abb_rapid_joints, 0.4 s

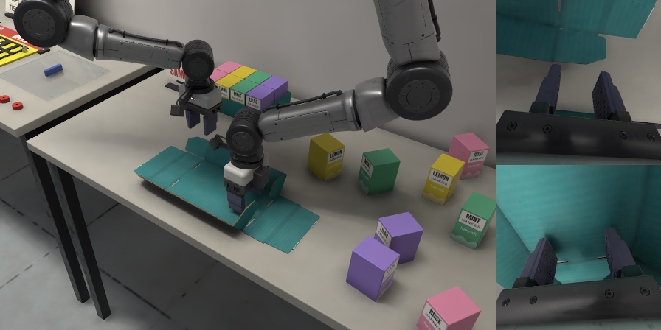R joints 15 26 -116 97 3 -68 22, 10 -101 25, 0 0 -100, 100 1 0, 61. L joints -25 20 -43 108 -4 -76 48, 114 114 76, 0 0 -100, -1 100 0, 42. Torso joints 632. Base. Camera -612 -553 715, 64 46 -62, 59 -81 1
T_ROB_R: MoveAbsJ [15.3,25.6,-116.2,97.5,3.4,-68.0,21.8], vmax, fine, tool0;
T_ROB_R: g_MoveTo 61.4;
T_ROB_L: MoveAbsJ [-25.4,20.2,-43.0,108.3,-3.6,-76.4,47.9], vmax, fine, tool0;
T_ROB_L: g_MoveTo 41.9;
Set_torso [631.9];
Set_base [0.0,0.0,0.0];

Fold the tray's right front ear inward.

T_ROB_R: MoveAbsJ [14.8,24.5,-116.0,94.2,3.4,-65.8,21.4], vmax, fine, tool0;
T_ROB_R: g_MoveTo 88.4;
T_ROB_L: MoveAbsJ [-21.1,19.7,-41.2,96.4,0.1,-67.8,45.3], vmax, fine, tool0;
T_ROB_L: g_MoveTo 0.0;
Set_base [-0.1,0.1,0.0];
